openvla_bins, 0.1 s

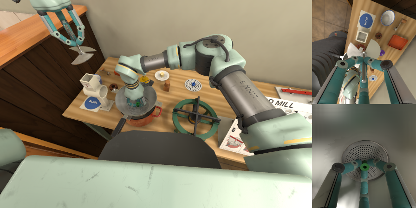R -100 -4 608, 1 54 84, -3 84 -54, 18, tips 0 -15 147, 16 9 147, -15 9 146. L -278 -217 379, 0 54 84, -55 -70 45, 3, tips 0 9 146, 8 -5 146, -8 -5 146. Base. Head 4 57. Camera 596, 0 -54 -84

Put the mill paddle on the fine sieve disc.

128 128 128 128 128 128 38 128 127 128 129 129 128 127 128 128 128 128 128 128 128 128 0 128 128 128 128 128 128 128 128 128 128 128 128 128 128
